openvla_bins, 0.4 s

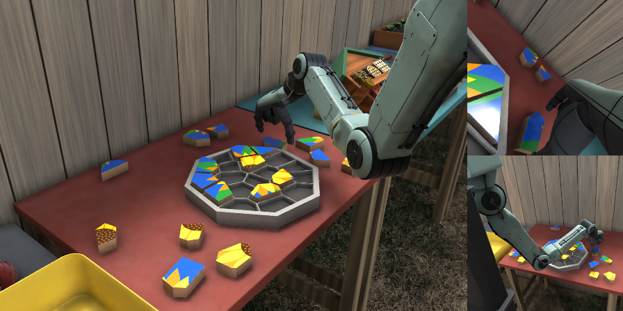R 121 -67 1302, 14 80 58, -71 -33 62, 63, tips 20 0 149, 20 112 150, 8 52 89, -13 48 79. Base. Camera 606, 0 -88 -47

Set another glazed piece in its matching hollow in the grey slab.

129 143 136 129 131 128 119 128 134 128 128 123 128 128 128 128 128 128 128 128 128 128
